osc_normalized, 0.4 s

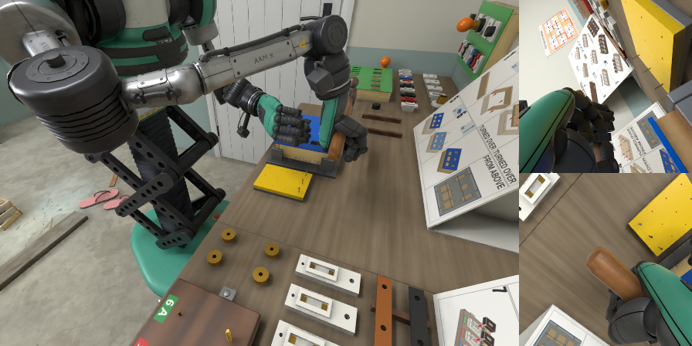R 642 -108 923, 86 11 -50, -50 -5 -87, 0, tips 16 65 97, 21 41 63, 5 39 63, -9 35 62, -18 29 67. L 522 -47 916, 96 23 -14, -23 97 1, 2, tips 17 -34 106, 18 -60 108, 7 -43 74, -10 -41 66, -21 -39 60. Base. Camera 604 -530 1185, -31 72 -62, 92 39 -2

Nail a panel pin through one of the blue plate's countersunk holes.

[-0.002, -0.002, -0.001, 0.000, 0.000, 0.000, 1.00, 0.000, 0.000, 0.000, 0.000, 0.000, 0.000, 0.000, 0.000, 0.000, 0.000, 0.000, 0.000, 0.000, 0.000, 0.000, 0.008, -0.470, -0.231, 0.004, -0.021, 0.149, 0.95, 0.000, 0.000, 0.000, 0.000, 0.000, 0.000, 0.000, 0.000, 0.000, 0.000, 0.000, 0.000, 0.000, 0.000, 0.000, 0.000, 0.000, 0.000]
